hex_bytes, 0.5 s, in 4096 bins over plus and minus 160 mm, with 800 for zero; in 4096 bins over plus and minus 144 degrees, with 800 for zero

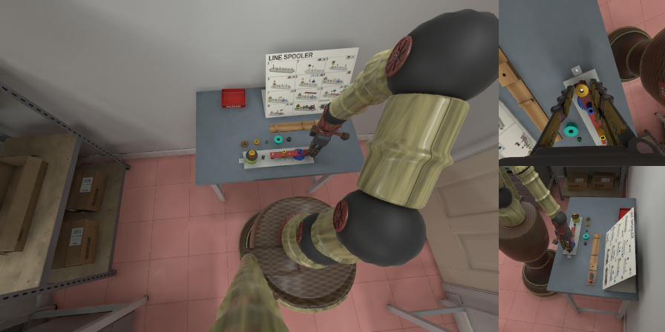R 289 827 401, -1 100 0, -27 0 -96, 35. Camera 900, 0 93 36, 100 0 0

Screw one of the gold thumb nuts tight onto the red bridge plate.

8007FE7FE802802485DBA
